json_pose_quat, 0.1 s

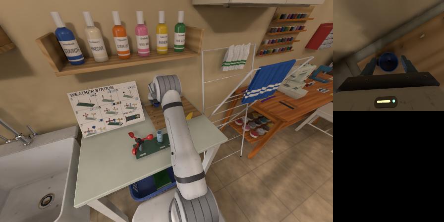R 804 -101 49, 41 -17 -90, -38 -92 0, 72. Base. Camera 3 120 660, 71 -27 -65, -36 -93 0
{"arm": {"position": [0.804, -0.101, 0.049], "rotation": [0.043, 0.956, -0.189, 0.222], "gripper": 0.072}, "base": [0.000, 0.000, 0.000]}

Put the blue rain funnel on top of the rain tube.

{"arm": {"position": [0.803, -0.101, 0.048], "gripper": 0.032}}
